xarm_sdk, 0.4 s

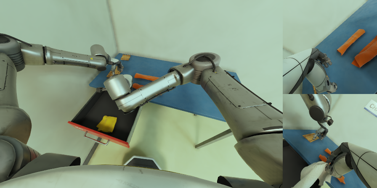R 512 141 317, 21 0 -98, 98 2 21, 0, tips 18 45 133, 26 60 135, 7 61 135, -11 55 132. L 731 265 261, -2 1 -100, -93 37 2, 59, tips 12 -13 134, 25 -89 136, 6 -89 135, -12 -89 131. Base. Head 6 50. Camera 133 11 740, 63 7 -77, 11 -99 0
right.set_servo_cartesian([511.6, 141.4, 316.7, 167.8, 0.2, 91.1])
right.set_gripper_position(0)
right.move_thumb(17.7, 44.9, 132.9)
right.move_index(25.7, 60.1, 135.3)
right.move_middle(6.6, 61.3, 135.0)
right.move_ring(-11.1, 55.3, 131.7)
left.set_servo_cartesian([731.2, 264.7, 260.8, 178.9, -0.1, -111.6])
left.set_gripper_position(488)
left.move_thumb(12.5, -13.1, 133.8)
left.move_index(24.8, -88.7, 135.6)
left.move_middle(6.4, -88.9, 135.1)
left.move_ring(-11.8, -89.3, 131.3)
base.move(0.0, 0.0, 0.0)
head.move(6.0, 50.1)

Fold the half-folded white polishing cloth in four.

right.set_servo_cartesian([525.2, 99.5, 371.9, 170.0, 0.4, 98.9])
right.set_gripper_position(4)
right.move_thumb(18.7, 58.0, 127.9)
right.move_index(23.8, 51.2, 132.0)
right.move_middle(6.3, 57.3, 133.3)
right.move_ring(-11.1, 55.6, 131.7)
left.set_servo_cartesian([731.2, 264.2, 260.7, 178.8, 0.0, -111.6])
left.set_gripper_position(491)
left.move_thumb(11.9, -12.9, 133.7)
left.move_index(24.7, -88.5, 135.6)
left.move_middle(6.3, -89.1, 135.2)
left.move_ring(-11.7, -89.5, 131.4)
base.move(0.1, 0.0, 0.0)
head.move(6.1, 50.1)
